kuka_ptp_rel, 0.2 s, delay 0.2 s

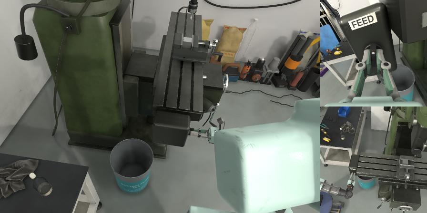R joints 4 62 48 58 88 -93 77, 550 193 890, 0 100 0, 97 0 -26, 11. Torso joints 664. Base. Camera -84 352 1778, 66 2 -75, 12 -99 8

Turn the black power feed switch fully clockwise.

PTP_REL {A1 -0.02, A2 0.07, A3 0.9, A4 0.8, A5 0.02, A6 -0.06, A7 8.40}
GRIP(0.0)
